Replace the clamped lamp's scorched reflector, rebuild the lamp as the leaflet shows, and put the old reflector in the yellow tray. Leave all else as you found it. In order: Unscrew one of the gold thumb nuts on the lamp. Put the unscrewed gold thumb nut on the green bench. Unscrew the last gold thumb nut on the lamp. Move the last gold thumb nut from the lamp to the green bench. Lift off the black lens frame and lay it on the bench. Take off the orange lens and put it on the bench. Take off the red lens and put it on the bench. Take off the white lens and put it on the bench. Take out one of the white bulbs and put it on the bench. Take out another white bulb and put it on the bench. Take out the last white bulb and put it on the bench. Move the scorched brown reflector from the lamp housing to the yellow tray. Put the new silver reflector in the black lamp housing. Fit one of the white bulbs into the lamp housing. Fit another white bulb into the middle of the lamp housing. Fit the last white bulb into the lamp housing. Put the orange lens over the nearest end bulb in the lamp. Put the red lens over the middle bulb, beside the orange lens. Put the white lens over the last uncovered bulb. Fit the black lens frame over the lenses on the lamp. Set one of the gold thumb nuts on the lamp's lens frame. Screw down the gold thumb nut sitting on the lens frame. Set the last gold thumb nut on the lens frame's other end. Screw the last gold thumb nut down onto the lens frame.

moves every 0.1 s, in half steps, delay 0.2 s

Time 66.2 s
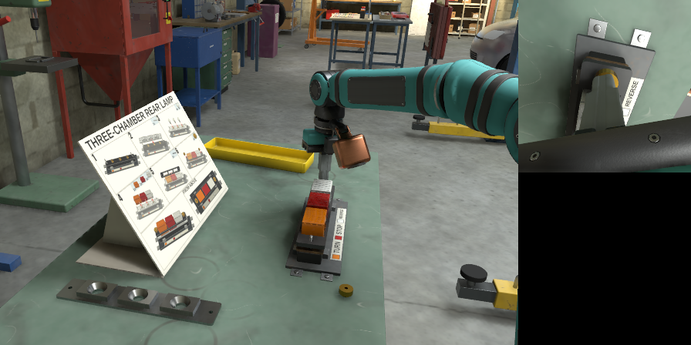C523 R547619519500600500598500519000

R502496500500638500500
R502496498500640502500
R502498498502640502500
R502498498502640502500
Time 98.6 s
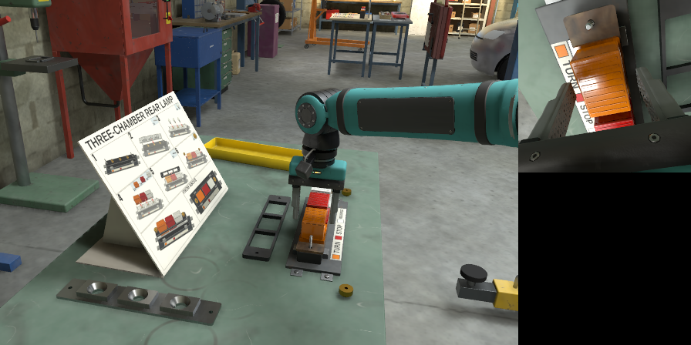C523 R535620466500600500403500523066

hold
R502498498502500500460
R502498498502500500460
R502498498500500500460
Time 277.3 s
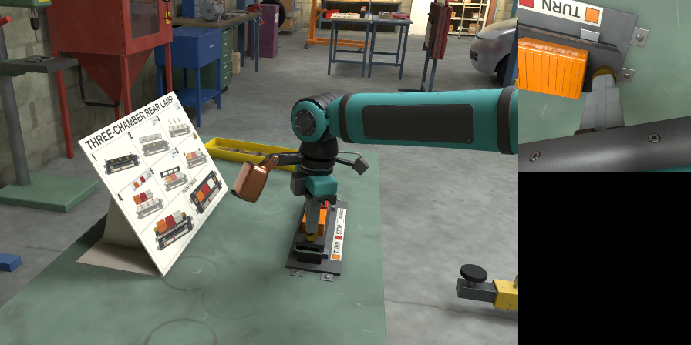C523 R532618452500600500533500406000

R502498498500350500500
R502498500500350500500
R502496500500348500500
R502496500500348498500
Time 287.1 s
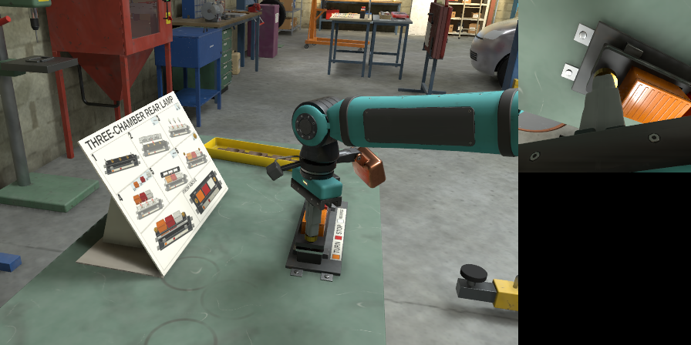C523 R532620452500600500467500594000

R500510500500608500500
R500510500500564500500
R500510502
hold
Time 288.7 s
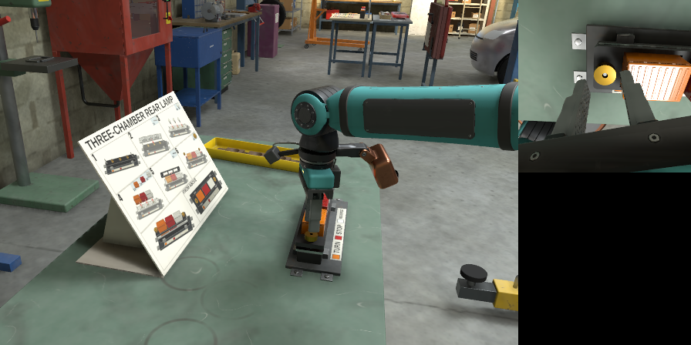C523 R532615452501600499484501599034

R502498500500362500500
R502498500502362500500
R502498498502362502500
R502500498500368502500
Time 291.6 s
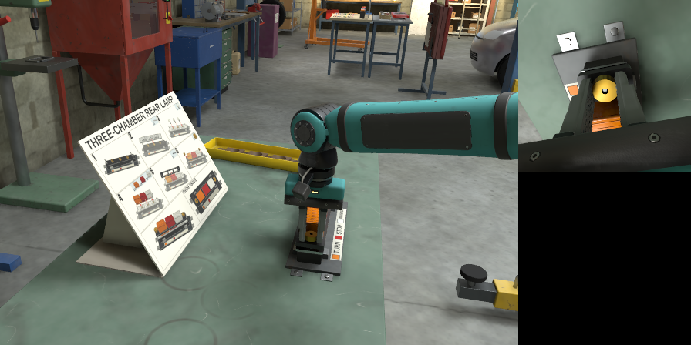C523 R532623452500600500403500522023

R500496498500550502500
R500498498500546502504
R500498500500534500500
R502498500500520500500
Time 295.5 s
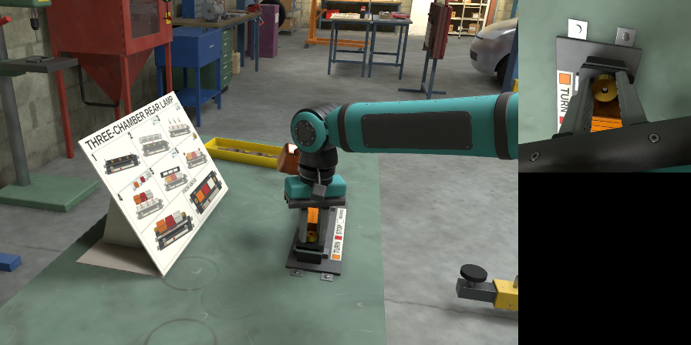C523 R532623452500600500401500485025

R500498498500546502500
R500498498500546500500
R500498498500546500500
R500498498500546500500
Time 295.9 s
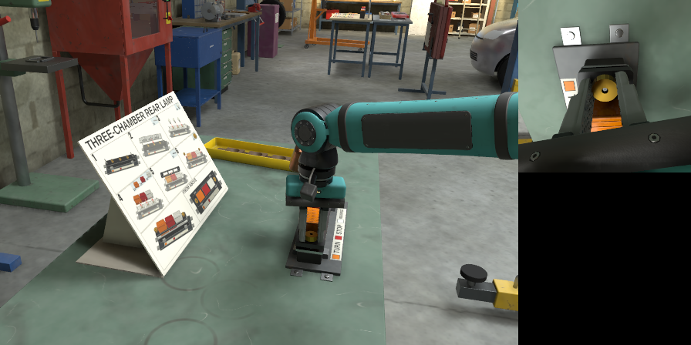C523 R532623452500600500400500508024

R500498498500546500504
R500498498500548500500
R500498500500550500500
R500498500500550500500
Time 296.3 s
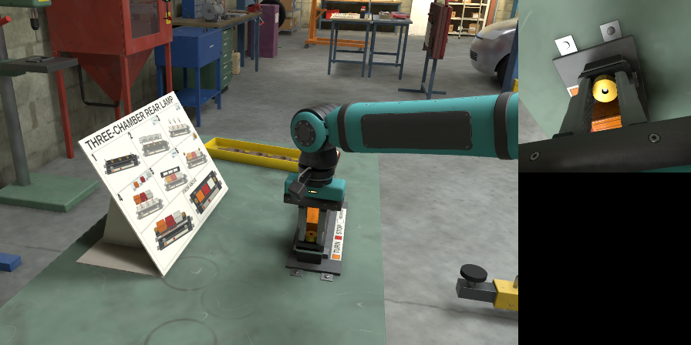C523 R532623452500600500405500531024

R500498500500542500504
hold
hold
hold
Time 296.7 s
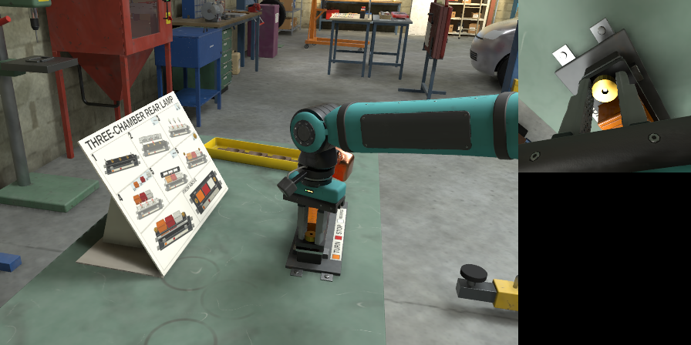C523 R532623452500600500414500551025

hold
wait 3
R502498500502502500510
R502498500502502500509
hold
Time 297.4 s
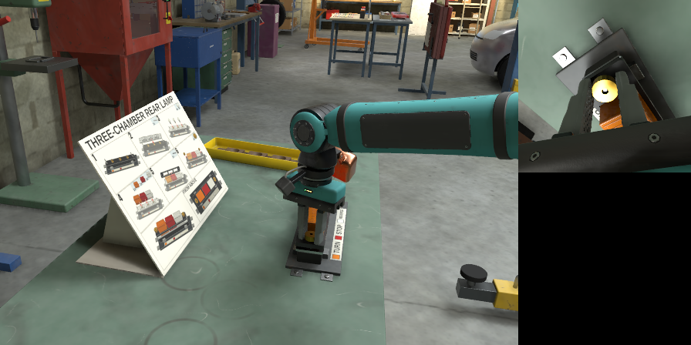C523 R532623452500600499417501556025

R502496498
R502488498
R502476498
R502452498
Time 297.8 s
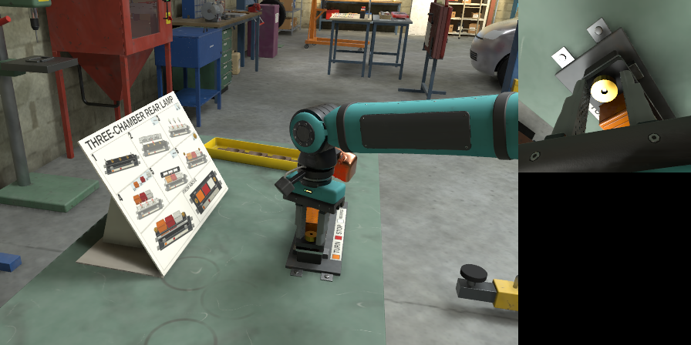C523 R532623452501600500418500557034

R502422498
R505400512500496502500
R511392539500486502500
R519398570500478500500
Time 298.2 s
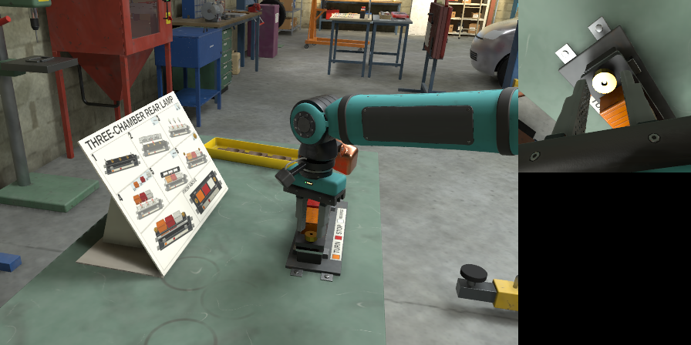C523 R532617452501600500418500557034

R523408594500470500500
R525418610500464500500
R529426619500460500500
R530436623500460500500
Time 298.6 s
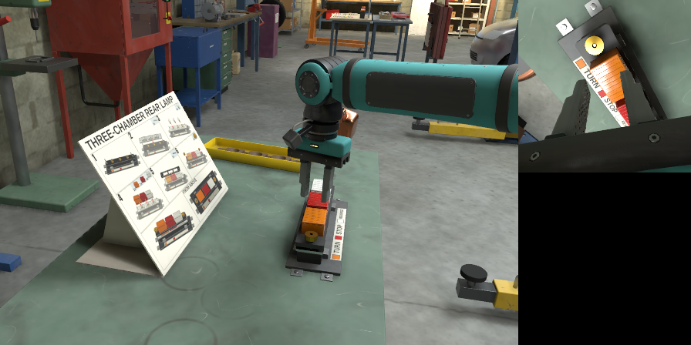C523 R533603458500600500414500550034

R532444627500458500500
R532456631500458498500
R534468635500456498500
R534488635502456500500
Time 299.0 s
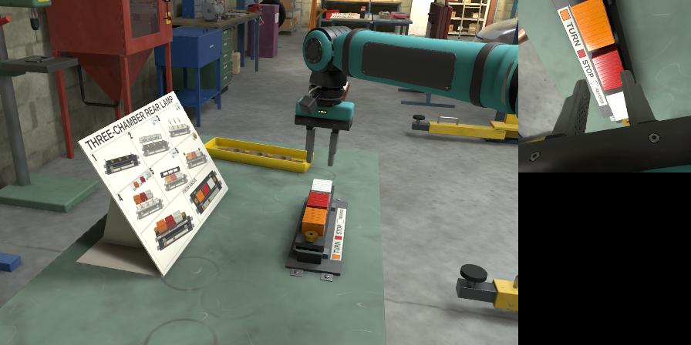C523 R538590479500600500404500528034

R532510633502456500500
R530538623502460500500
R526568608502464500500
R521594586500472500500
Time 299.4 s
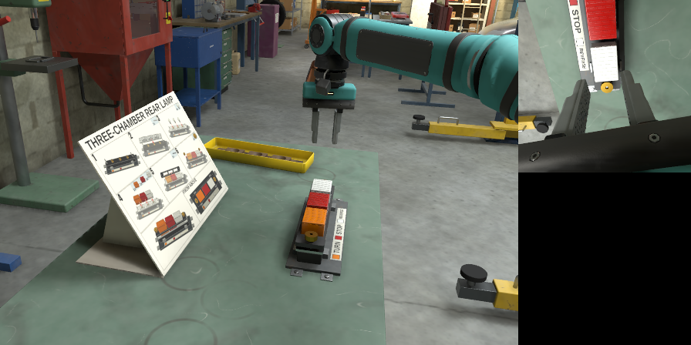C523 R543587501500600500400500504034

R517614560500480500500
R511624537500488500500
R507624519502494500500
R505610508
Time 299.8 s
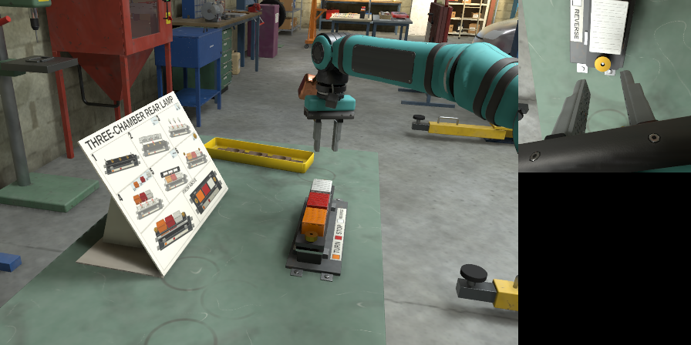C523 R546600516500600499401500487034

R504584502
R504554498
R502528498
R502510498
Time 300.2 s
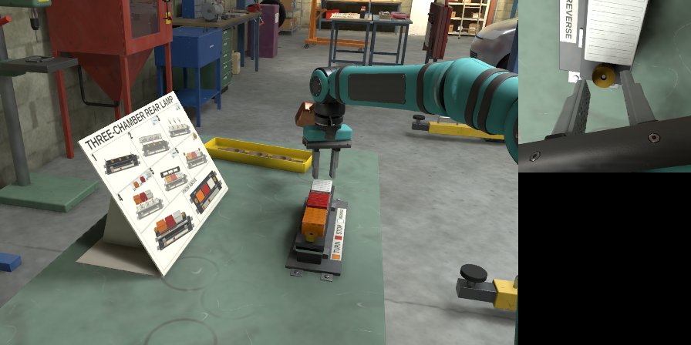C523 R547619519500600500401500484034

hold
hold
hold
hold
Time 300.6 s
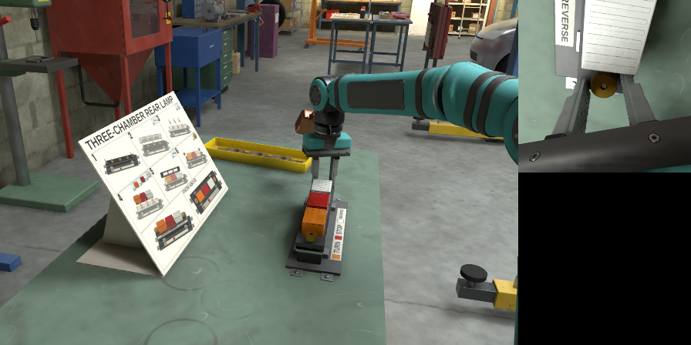C523 R547623519500600500401500484034

hold
R502496496
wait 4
R502498498
R502500498500500500493
hold
R502500500500500500493
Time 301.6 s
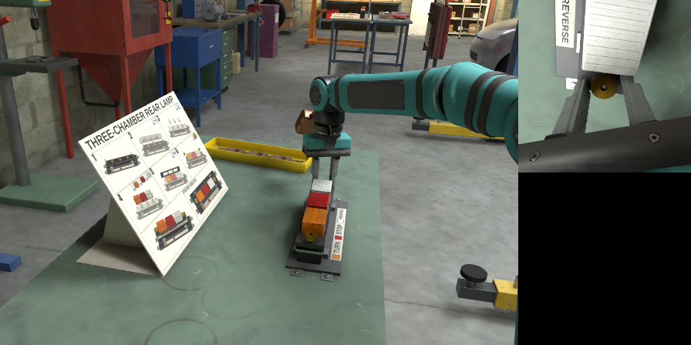C523 R547622519500600500401500484034

R502498500500500500493
R502498500500500500493
hold
R502498500500502500500
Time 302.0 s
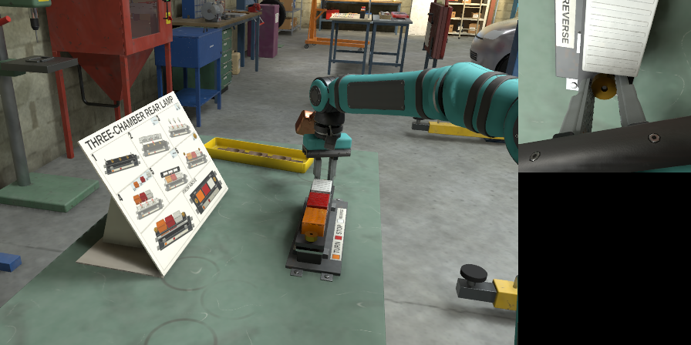C523 R547623519500600500401500484023

R502498500500514500500
R502498500500528500500
R502498498500540500500
R502498498502546500500
R502498498502548500504
R502498498500548500500
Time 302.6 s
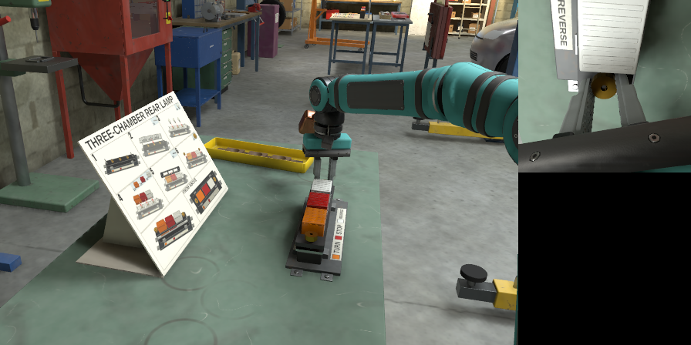C523 R547623519500600500400500494024

R502498498500548500500
R502498498500548500504
R502498498500548500500
R502498498500548500500
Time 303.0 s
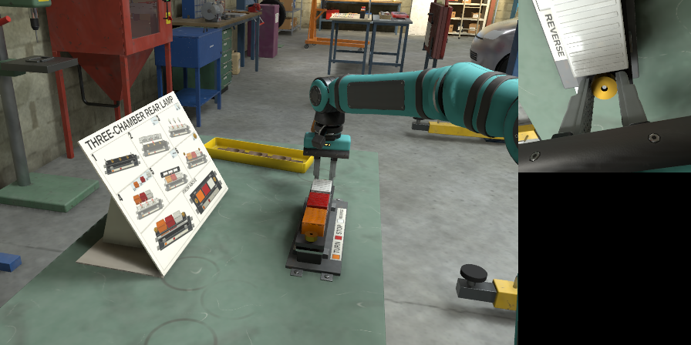C523 R547623519500600500401500517025

R502498498500546500500
R502498498500544500500
R502498498500532500500
hold
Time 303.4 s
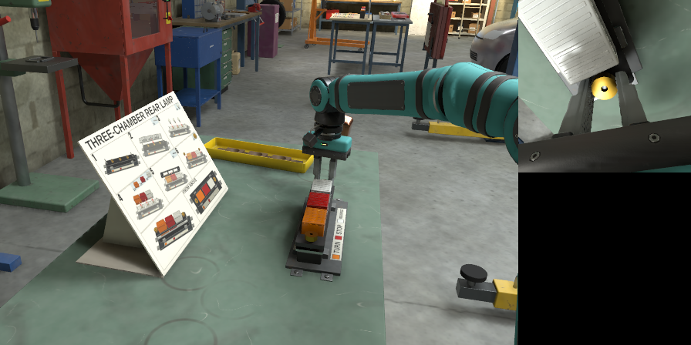C523 R547623519500600500411500545025

R502498498500506500504
hold
hold
hold
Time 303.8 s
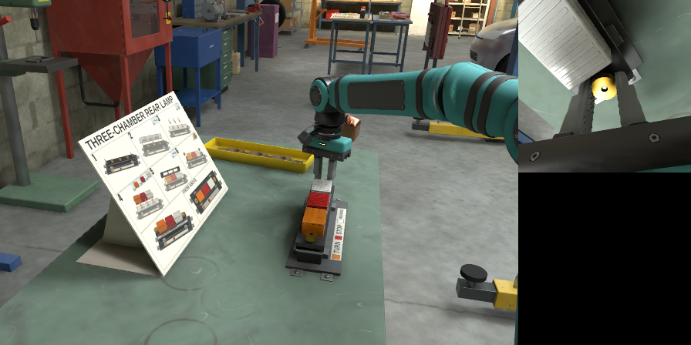C523 R547623519500600500418500557023

hold
R502498498500500500511
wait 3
R502488500
R502474500
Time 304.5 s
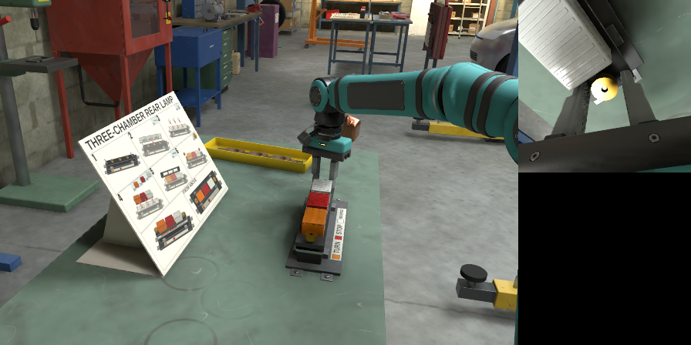C523 R547623518500600500418500557034

R504446498500500500540
R504414496500500500540
R509388487502500502540
R516374471500500502540
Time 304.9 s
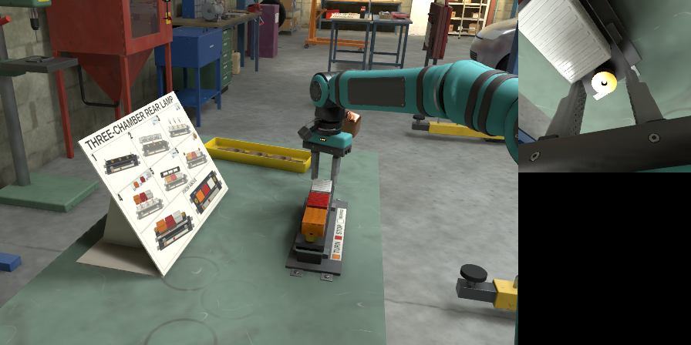C523 R547618519500600500418501557053

R524374452500500500527
R531382438500500500500
R531402434
R528426444
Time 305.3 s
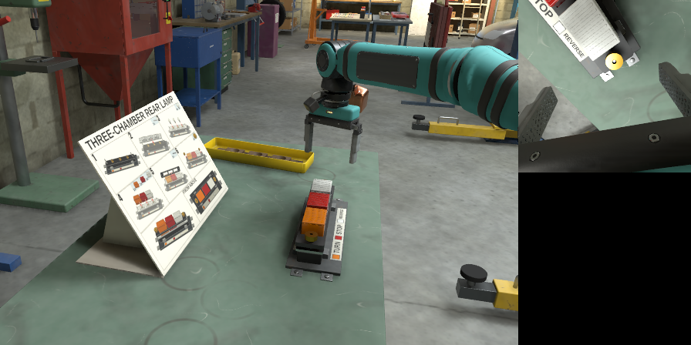C523 R549600514500600500418500557110

R521454460
R514476477
hold
hold
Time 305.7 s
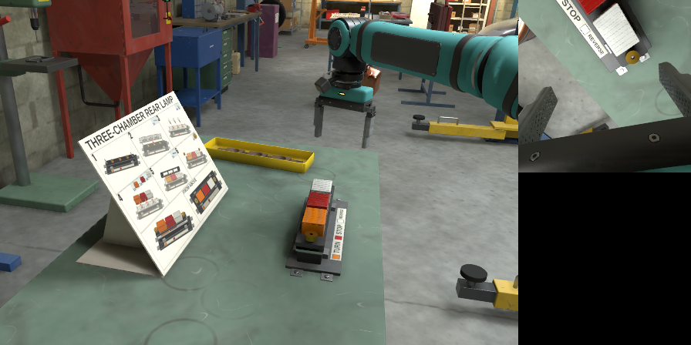C523 R553588506500600500418500557110

hold
hold
hold
hold
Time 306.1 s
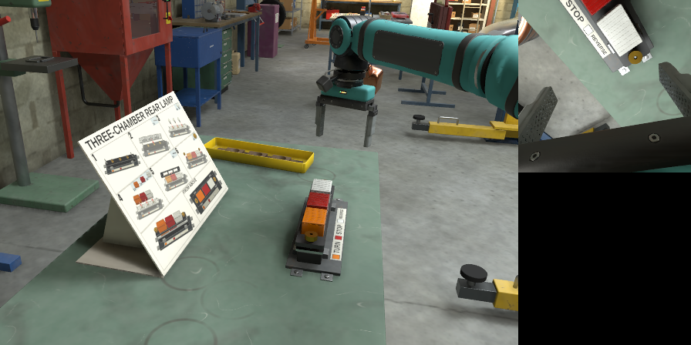C523 R554588505500600500418500557110

hold
hold
hold
hold
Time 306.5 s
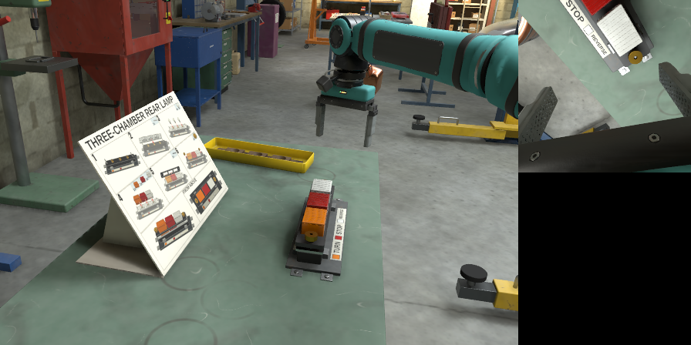C523 R554588505500600500418500557110

done
